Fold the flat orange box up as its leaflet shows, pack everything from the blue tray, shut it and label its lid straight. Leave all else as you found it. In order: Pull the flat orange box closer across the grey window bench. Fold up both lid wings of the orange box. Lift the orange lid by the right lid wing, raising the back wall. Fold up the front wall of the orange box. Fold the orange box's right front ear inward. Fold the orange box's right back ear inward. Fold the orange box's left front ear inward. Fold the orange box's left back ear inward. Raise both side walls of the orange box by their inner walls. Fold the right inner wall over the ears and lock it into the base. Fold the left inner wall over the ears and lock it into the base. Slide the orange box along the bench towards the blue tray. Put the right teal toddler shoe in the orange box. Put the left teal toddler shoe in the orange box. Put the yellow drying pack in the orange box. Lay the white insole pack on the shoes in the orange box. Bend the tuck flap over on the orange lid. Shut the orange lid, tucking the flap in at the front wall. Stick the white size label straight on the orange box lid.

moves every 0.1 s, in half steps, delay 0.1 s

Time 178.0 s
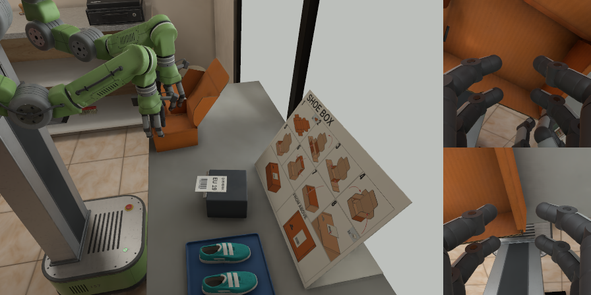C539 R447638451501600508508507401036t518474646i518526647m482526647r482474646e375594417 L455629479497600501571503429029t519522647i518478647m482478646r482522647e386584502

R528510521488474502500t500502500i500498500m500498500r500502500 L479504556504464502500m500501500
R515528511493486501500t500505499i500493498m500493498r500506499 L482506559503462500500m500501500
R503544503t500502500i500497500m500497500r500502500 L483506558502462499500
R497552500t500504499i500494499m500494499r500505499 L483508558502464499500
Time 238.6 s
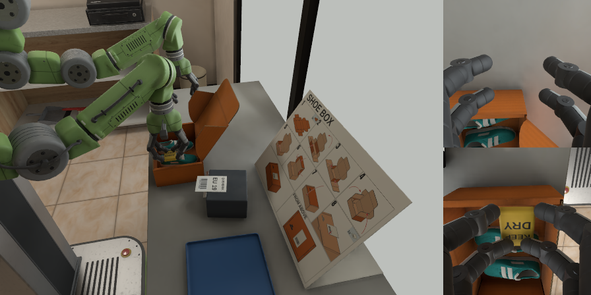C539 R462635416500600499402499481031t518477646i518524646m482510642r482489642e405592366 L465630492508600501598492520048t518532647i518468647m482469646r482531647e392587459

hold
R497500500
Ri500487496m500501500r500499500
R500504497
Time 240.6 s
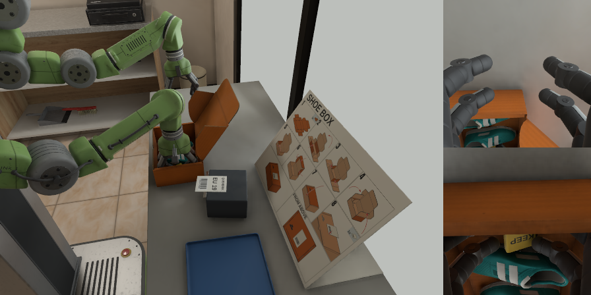C539 R465657420498600507402500481042t518471646i518529646m482524645r482471646e407604367 L465630492508600501598492520048t518532647i518469647m482469646r482531647e392587459

Rm500504501r500502500
Rm500501500r500505500
R497498497
Rm500499500
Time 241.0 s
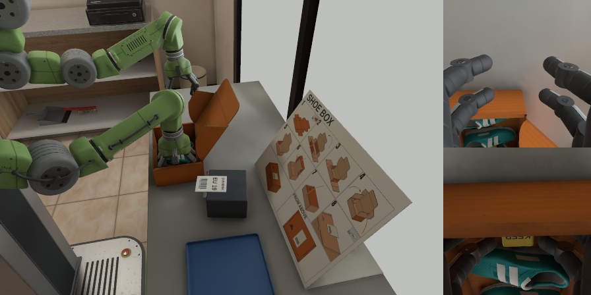C539 R465657420498600507402500481041t518471646i518529646m482530647r482470646e407604367 L465630492508600501598492520048t518532647i518469647m482469646r482531647e392587459

hold
R499498498
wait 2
R493468501492500499500
R488434505485500497500
R485406504
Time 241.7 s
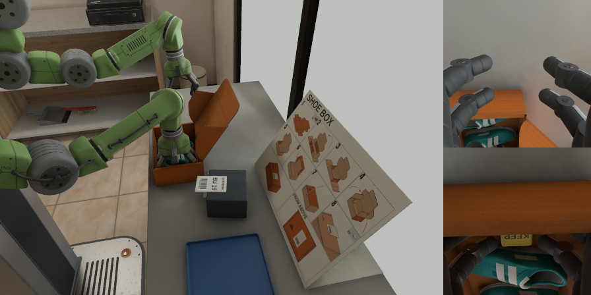C539 R465655420498600505402499481041t518471646i518529646m482529647r482471646e407603367 L465630492508600501598492520048t518532647i518469647m482469646r482531647e392587459

R485398494
R491410464
R499434430498504501500
R508464407498506501500
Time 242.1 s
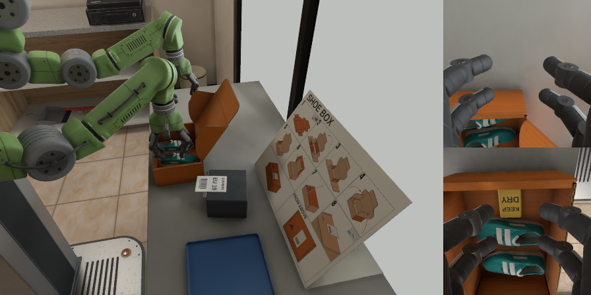C539 R463635417500600501402500481041t518471646i518529646m482529647r482471646e406594368 L465630492508600501598492520048t518532647i518469647m482469646r482531647e392587459

R515488393498506501500t500499500i500501500m500501500r500499500
R523504390498508501500
R528508390497510500500t500498500i500502500m500502500r500498500
R533508392497512500500
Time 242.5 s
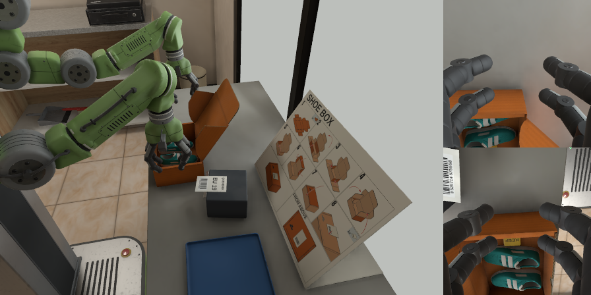C539 R466631397500600501401500486042t518471646i518529646m482529647r482471646e402592359 L465630492508600501598492520048t518532647i518468647m482469646r482531647e392587459

R534510394497514500500t500498500i500502500m500502500r500498500
R534512394497514500500
R535512392499512498500i500502500m500502500
R535510392499512498500m500501500r500499500
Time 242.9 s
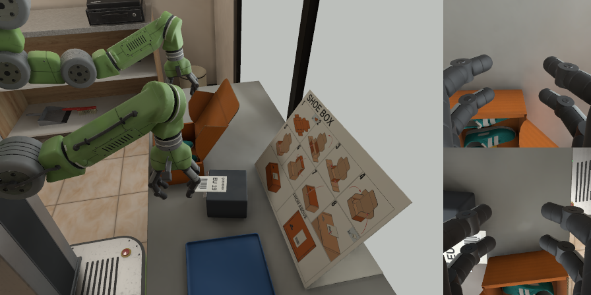C539 R473634374499600500400499496046t518469646i518531646m482531647r482469646e402592354 L465630492508600501598492520048t518532647i518468647m482469646r482531647e392587459

R535510392499514498500t500498500i500502500m500502500r500498500
R537510394499514498500
R535510392497512500500i500502500m500502500r500498500
R534510394497512500500
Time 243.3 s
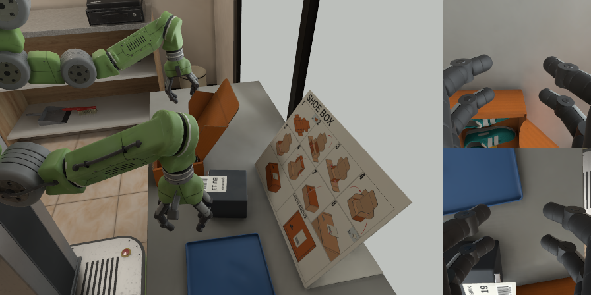C539 R481636352500600501400500505050t518467646i518533646m482533647r482467646e406593350 L465630492508600501598492520048t518532647i518469647m482469646r482531647e392587459

R535510392499514498500t500498500i500502500m500502500r500498500
R537510394499514498500
R537508394499512498500i500502500m500502500r500498500
R535508392499512498500
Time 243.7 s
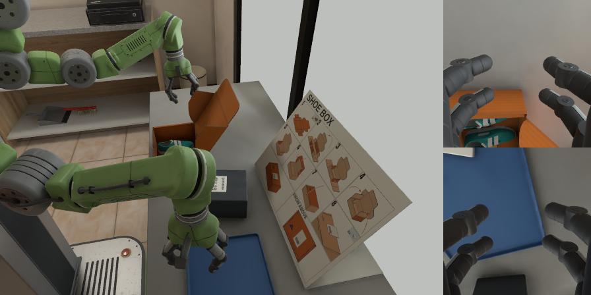C539 R489639330499600501401499514053t518465646i518534646m482534647r482466646e415592344 L465630492508600501598492520048t518532647i518468647m482469646r482531647e392587459

R534510394497514497500t500498500i500502500m500502500r500498500
R535510395496514498500
R533508402497512500500e547464453 Le503502500
R520502436499508498500e528470469
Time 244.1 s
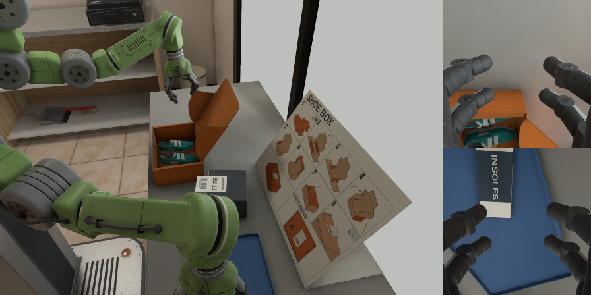C539 R497641308499600501403499524056t518464646i518536646m482536647r482464646e426590334 L465630492508600501598492520048t518532647i518469647m482469646r482531647e392587459

R505498475e507490489
R497500497e498504501
Re498502501
hold
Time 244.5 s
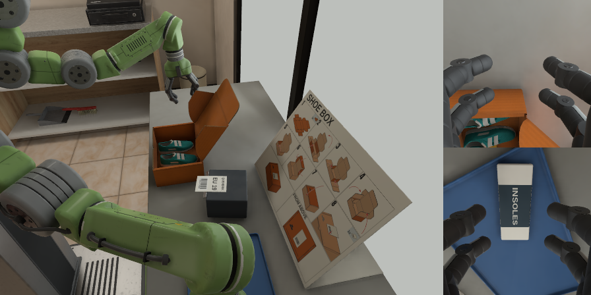C539 R499642299499600501404499527057t518463646i518536646m482536647r482464646e429586330 L465630491508600502598492520048t518532647i518469647m482469646r482531647e392587459

hold
hold
R500500503
hold
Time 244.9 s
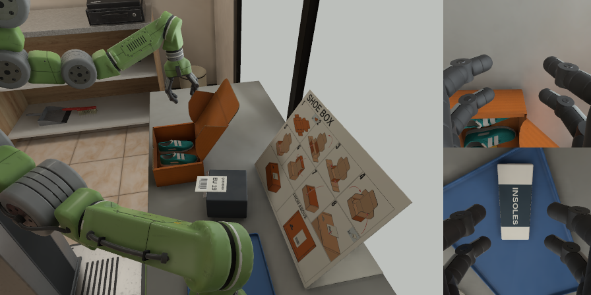C539 R499642299499600500404499527057t518463646i518536646m482536647r482464646e429586330 L465630492508600501598492520048t518532647i518469647m482469646r482531647e392587459

hold
hold
R500522497500504500500t500501500
R502548493500506500500
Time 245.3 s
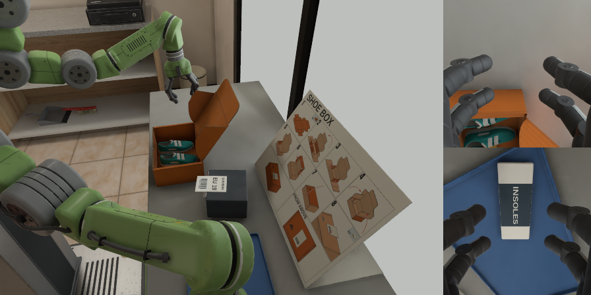C539 R500642300499600500404499527057t518463646i518536646m482536647r482464646e429586331 L465630492508600501598492520048t518532647i518469647m482469646r482531647e392587459

R501560494
R499556498499502498500
R497544500
R497530503t500502500i500498500m500497500r500503500
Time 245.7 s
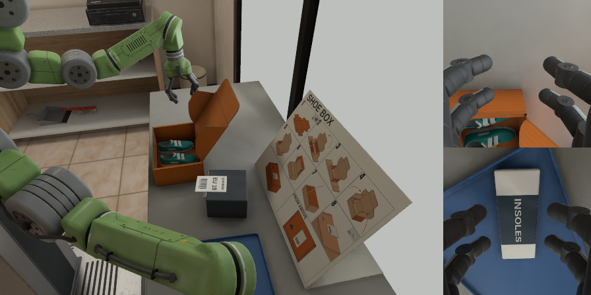C539 R500654299499600500405499530056t518464646i518536646m482536647r482464646e430591330 L465630491508600502598492520048t518532647i518469647m482469646r482531647e392587459

R497516503t500508500i500492500m500492500r500508500
R498506501t500501500i500498500m500498500r500502500
R497504500t500505500i500492499m500493499r500508499
Rt500508498i500487497m500487497r500514497
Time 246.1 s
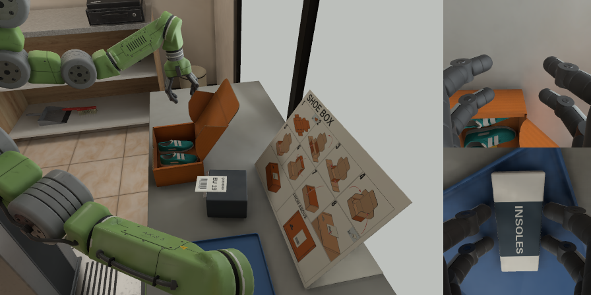C539 R500658299500600500405500530047t518469646i518532646m482532647r482467646e430592330 L465630492508600501598492520048t518532647i518469647m482469646r482531647e392587459

Rt500512498i500484497m500484497r500517497
Rm500486497
hold
R496498501
R496478501
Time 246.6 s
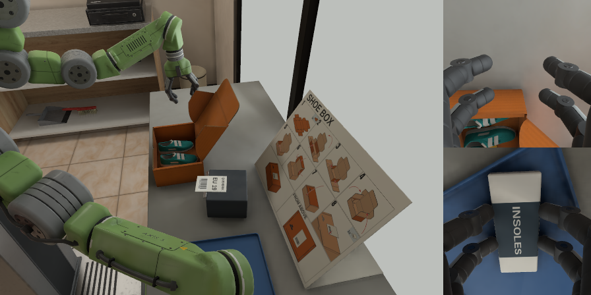C539 R500658299500600500405500530040t518472646i518528646m482528646r482472646e430592330 L465630492508600501598492520048t518532647i518469647m482469646r482531647e392587459

R496452501
R498418501
R498398504
R491398523500496500500
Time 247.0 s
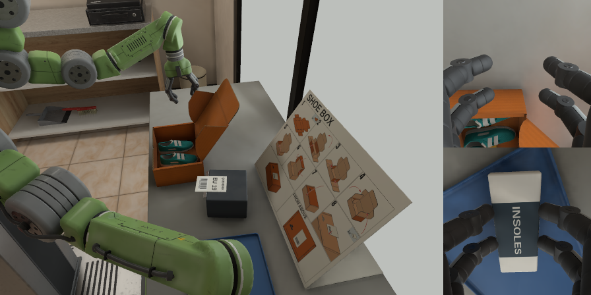C539 R500649299500600500405500530040t518472646i518528646m482528646r482472646e429590330 L465630491508600502598492520048t518532647i518469647m482469646r482531647e392587459

R481412549501492502500
R472446578501490502500
R466476596501488502500
R461494606501486502500
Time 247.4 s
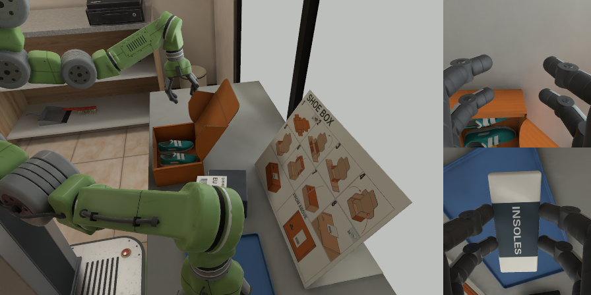C539 R497632308501600500403501526040t518472646i518527646m482528646r482472646e425584335 L465630491508600502598492520048t518532647i518468647m482469646r482531647e392587459

R459498607501484502500
R459500607501484502500
R462500607501484502500
R462500607501484502500
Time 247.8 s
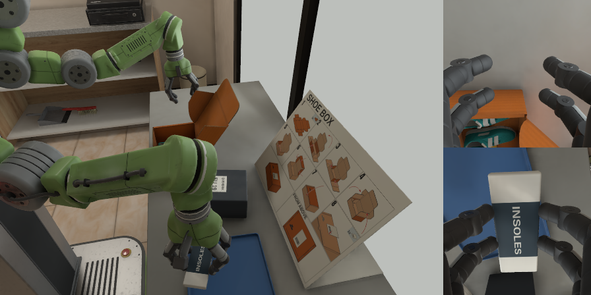C539 R489631330501600499401501515040t518472646i518527646m482528646r482472646e414587344 L465630492508600501598492520048t518532647i518469647m482469646r482531647e392587459

R459500607503484503500
R459500607503484503500
R461500606501486502500
R461500606501486502500
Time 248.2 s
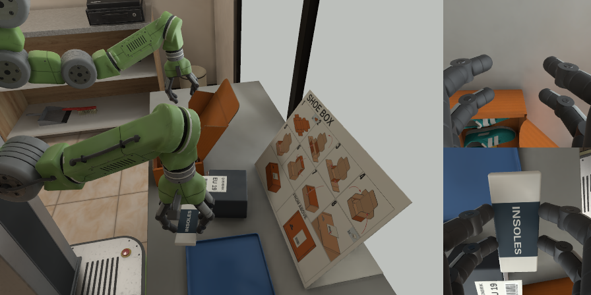C539 R481631353500600499400500504040t518472646i518527646m482528646r482472646e406589350 L465630492508600501598492520048t518532647i518469647m482469646r482531647e392587459

R459500607501484502500
R461500606501484502500
R461500606503484500500
R462500607503486500500
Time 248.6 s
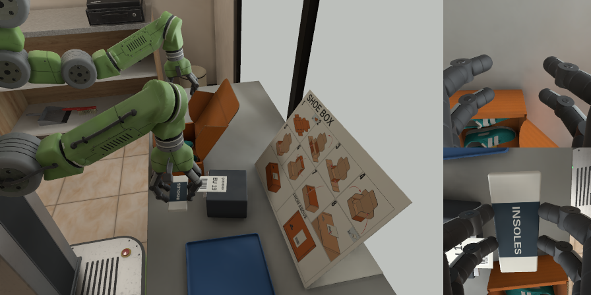C539 R473631375500600499400500493040t518472646i518527646m482528646r482472646e402590355 L465630492508600501598492520048t518532647i518469647m482469646r482531647e392587459

R462500607501486502500
R467500608501488502500
R472502610503492500500
R477504610
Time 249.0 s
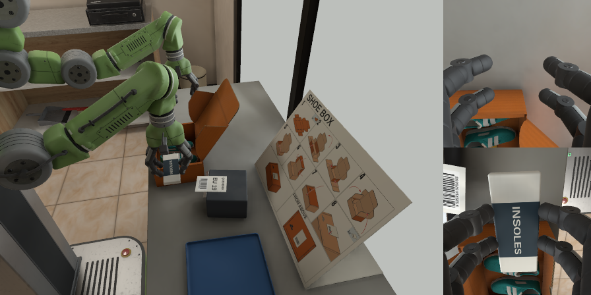C539 R465631398500600499401500483040t518472646i518527646m482528646r482472646e403590360 L465630492508600502598492520048t518532647i518469647m482469646r482531647e392587459

R483508611e528502552
R490514610e529498557
R497522609e533502564 Le500492500
R502524608
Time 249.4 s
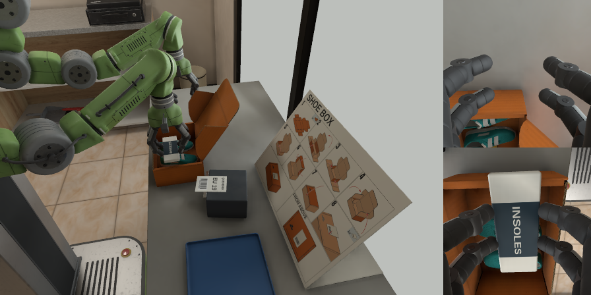C539 R462633422500600499402499481040t518472646i518527646m482528646r482472646e408591371 L465630492508600502598492520048t518532647i518468647m482469646r482531647e392587459

R501522601
R498514564
R498504523
hold
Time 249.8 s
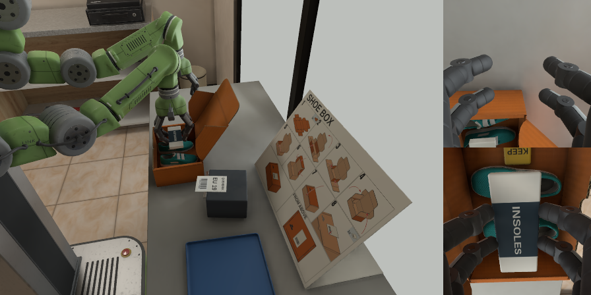C539 R462638441499600499402499481040t518472646i518527646m482528646r482472646e414591384 L465630492508600501598492520048t518532647i518469647m482469646r482531647e392586459

hold
R499498498
R500502500
R500524500
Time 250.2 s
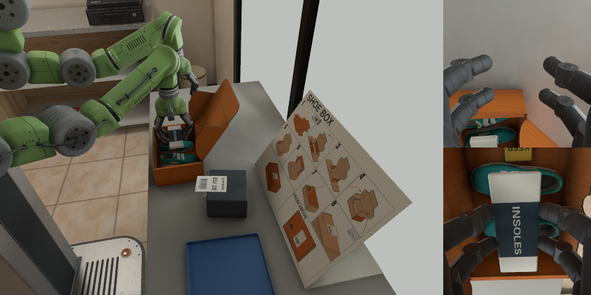C539 R462638441500600500402500482040t518472646i518527646m482528646r482472646e414591383 L465630492508600501598492520048t518532647i518469647m482469646r482531647e392586459

R499544498
R497546497
R499532498t500506498i500491498m500491498r500510497
R499518498t500502499i500497499m500497499r500503499
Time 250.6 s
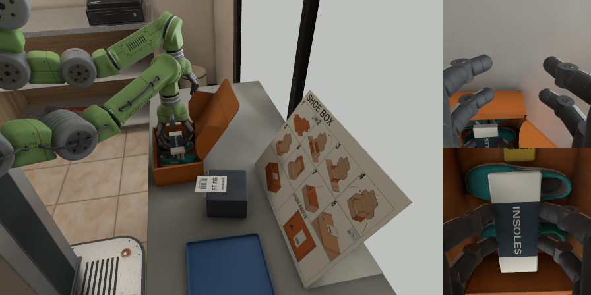C539 R462646442499600500402499481040t518472646i518527646m482528646r482472646e414594383 L465630492508600501598492520048t518532647i518469647m482469646r482531647e392586459

R499508498t500499500i500501500m500501500r500499500
Rt500499500i500501500m500501500r500499500
Rt500498500i500502500m500502500r500498500
Rt500498500i500502500m500502500r500498500
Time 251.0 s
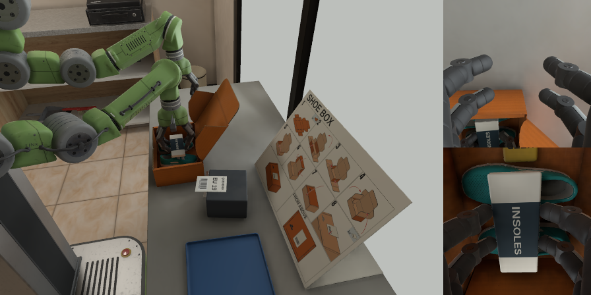C539 R463648442500600500402500482043t518470646i518529646m482529646r482470646e414595383 L465630492508600501598492520048t518532647i518469647m482469646r482531647e392586459

Rt500498500i500502500m500502500r500498500
Ri500502500r500498500
R497498497m500502500
Ri500502501m500502501
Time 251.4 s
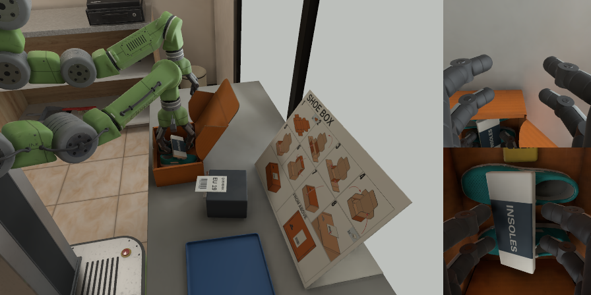C539 R463648442500600500402500482047t518468646i518531646m482531646r482468646e413596383 L465630492508600501598492520048t518532647i518469647m482469646r482531647e392586459

Rt500499501r500499501
hold
Rt500499500
hold
R499498496
hold
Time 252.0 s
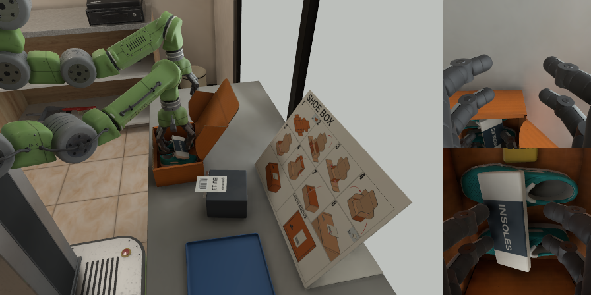C539 R463648442500600500402500481051t518466646i518533647m482534647r482467647e413596383 L465630492508600501598492520048t518532647i518469647m482469646r482531647e392586459

hold
hold
R495472497
R491442495t500502500i500498500m500498500r500502500
R483420488500500497500t500503500i500495499m500495499r500505499
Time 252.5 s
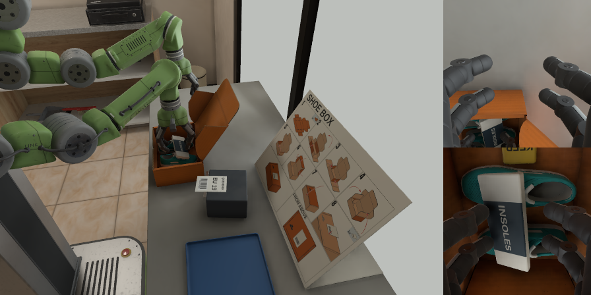C539 R462646441500600500402500481051t518466646i518533647m482533647r482467647e413595382 L465630492508600501598492520048t518532647i518469647m482469646r482531647e392586459

R475412479501500494500t500502500i500498500m500498500r500502500 L496500493498500501500
R476420468501500489500t500505500i500495500m500495500r500505500 L486510470487500503500
R482432460501500486500m500496500r500505500 L474522444478502505500
R495430460502500483500t500505500i500495500m500495500 L465528430474502506500
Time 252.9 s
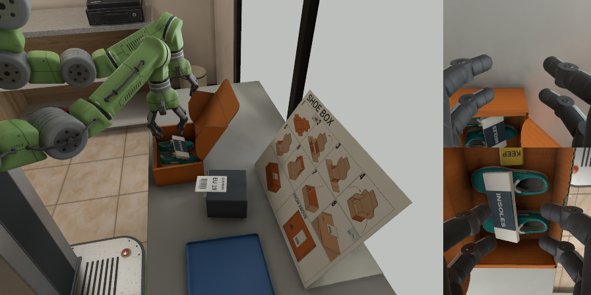C539 R459629438505600502402505481044t518469646i518530646m482530646r482470647e409590379 L464631489507600497598494520048t518532647i518468647m482469646r482531647e392586458

R510418468502500483500t500504500i500495500m500495500r500505500 L461526425474502503500
R527412485501500486500t500501500i500499500m500499500r500502500 L456524425480502501500
R541412499501500489500t500504499i500494498m500494498r500507498 L454518432484500500500
R553416508501500492500t500502500i500499500m500498500r500501500 L470510457
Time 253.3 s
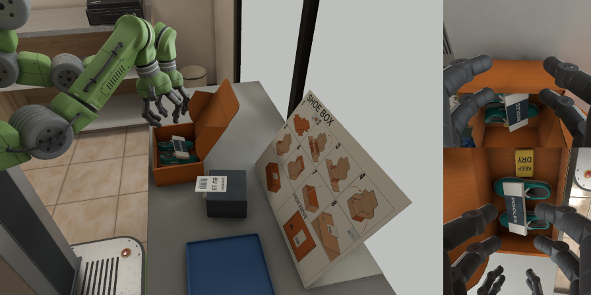C539 R461613432517598504403517481034t518475646i518524646m482525646r482476647e406584375 L456637474504598481598499519048t518532647i518469647m482469646r482531647e384589454

R563424510501500494500i500496499m500496499r500504499 L489504483
R576442513t500505499i500492498m500492498r500508498
R588460515t500501500i500499500m500499500r500501500e562454537
R594478516500500503500t500499500i500503501m500503501r500496501e569456536
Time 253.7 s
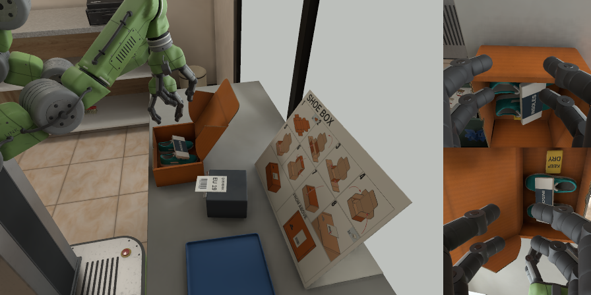C539 R475597434521598504404521481027t518478646i518520645m482520645r482481645e415573382 L452639468505597477598500519048t518532647i518468647m482469646r482531647e380591452

R597488516501500504500m500505502e575458537
R598494517501500504500r500496501e578462534
R599494516501500504500t500500501e579458533
R599494516501500504500e578450528
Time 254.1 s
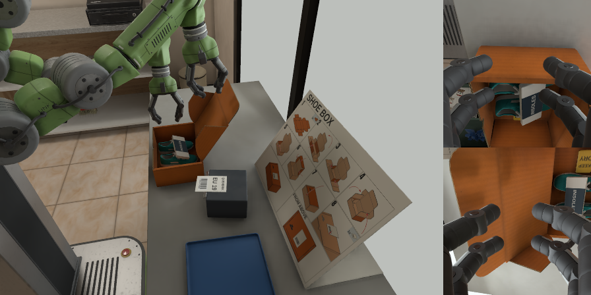C539 R495594438516599502403516481030t518477646i518522646m482522646r482477646e431562390 L452639468504597477598500519048t518532647i518468647m482469646r482531647e380590452

R594496516501500502500
R557496509503500500500
R518498503
L496498498499500498500
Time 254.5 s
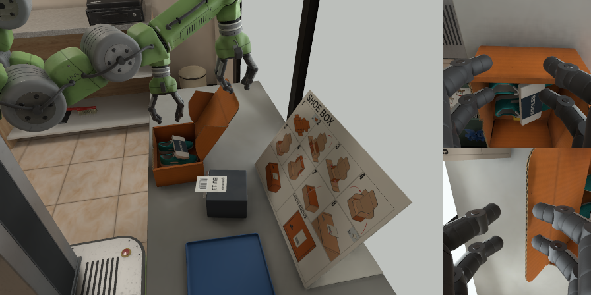C539 R514593442512599501403512481030t518477647i518523646m482523647r482477646e446551395 L452639468504597477598500519048t518532647i518468647m482469646r482531647e379591452

hold
L497498497
hold
hold
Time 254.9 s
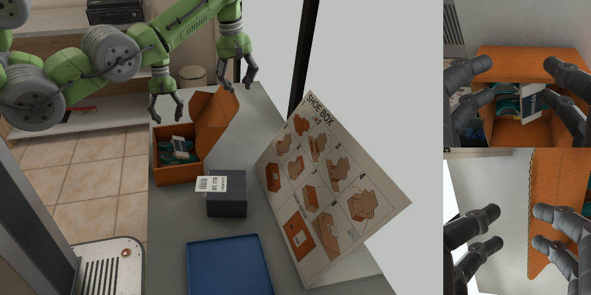C539 R513593442513599503403514481030t518477647i518523646m482523647r482477646e446552395 L452638468505597476598500519048t518532647i518468647m482469646r482531647e379591452

hold
R497500497 L499498496
hold
hold
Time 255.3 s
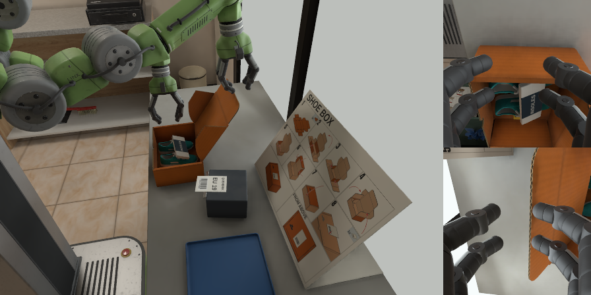C539 R514594442513599503403514481030t518477647i518523646m482523647r482477646e446552395 L452639468505597476598500519048t518532647i518468647m482469646r482531647e379591452

hold
hold
R493516495t500502499i500499500m500498499r500502499 L497508497
R485532494t500506498i500494499m500493498r500507498 L497518497
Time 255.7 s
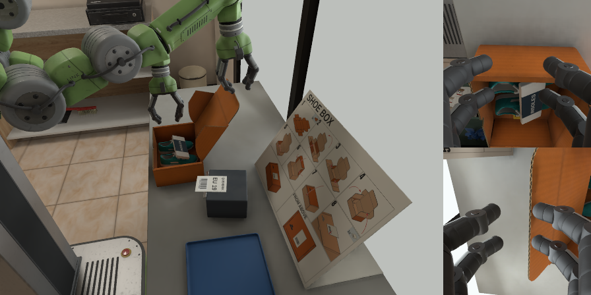C539 R514594442513599503403514481030t518477647i518523646m482523647r482477646e446552395 L452639468505597476598500519048t518532647i518468647m482469646r482531647e379591452

R481534493t500503500i500496501m500497500r500504500 L499520498
R482524494t500502500i500497500m500497500r500503500 L499514498
R482522494t500500501i500500501m500501501r500499501 L497508497
R482518494i500499500
